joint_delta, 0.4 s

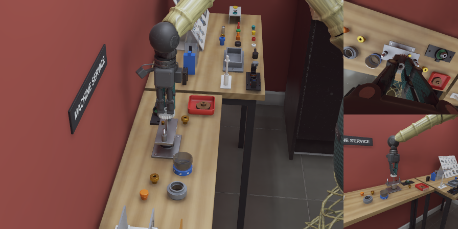R joints 140 16 41 100 -42 -63 53, 720 -31 159, 0 -1 -100, -5 -100 1, 16. Torso joints 498. Camera 585 1256 1002, 8 -83 -56, -100 -9 -1

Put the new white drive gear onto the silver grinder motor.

R498499497502498506501484
